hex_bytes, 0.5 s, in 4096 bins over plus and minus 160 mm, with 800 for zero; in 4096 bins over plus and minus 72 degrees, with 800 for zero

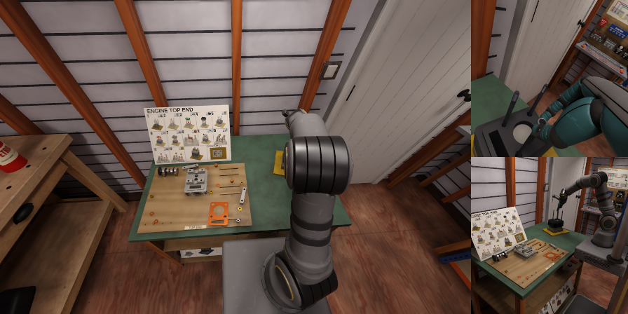R 290 504 545, -4 94 34, 96 -6 27, 2, tips 14 28 104, 13 49 105, 5 38 55. Base. Camera 744, 0 76 65, 100 0 0

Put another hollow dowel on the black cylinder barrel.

75D7E39C9800800800FED7F37F97FC800800800800800800800800800
